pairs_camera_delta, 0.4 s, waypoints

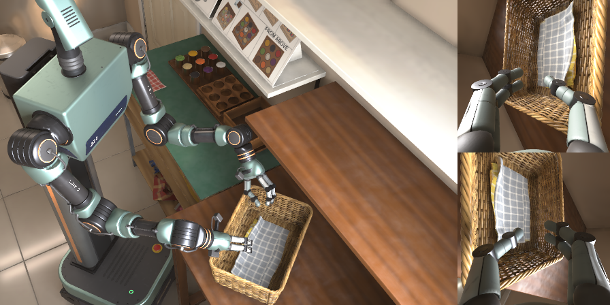R 41 296 1491, 70 30 65, 71 -20 -67, 34, tips 0 -26 146, 12 25 147, -12 25 147. L 115 163 1608, 34 94 9, -71 20 68, 34, tips 0 26 146, 12 -25 146, -12 -25 147. Base. Camera 1484, 3 -65 -76

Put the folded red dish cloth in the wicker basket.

R: position x=-58 y=-25 z=+7 rotation rx=+5.5 ry=-4.3 rz=+0.3 grip=-1 thumb thumb_x=+0 thumb_y=+0 thumb_z=+0 index index_x=+0 index_y=+0 index_z=+0 middle middle_x=+0 middle_y=-1 middle_z=+0 | L: position x=-58 y=-25 z=+8 rotation rx=-1.5 ry=-2.9 rz=+6.1 grip=+1 thumb thumb_x=+0 thumb_y=-1 thumb_z=+0 index index_x=+0 index_y=+0 index_z=+0 middle middle_x=+0 middle_y=+0 middle_z=+0 | base forward=+0 left=+0 turn_left=+0.0
